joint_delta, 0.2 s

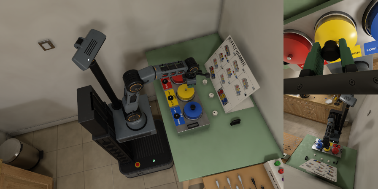R joints -7 8 99 0 73 16, 468 54 1047, 0 0 -100, -15 -99 0, 30. Torso joints 428. Base. Camera 221 -650 2240, -5 51 -86, 97 -20 -17

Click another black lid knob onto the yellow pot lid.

R500457561500487500470 B500500500
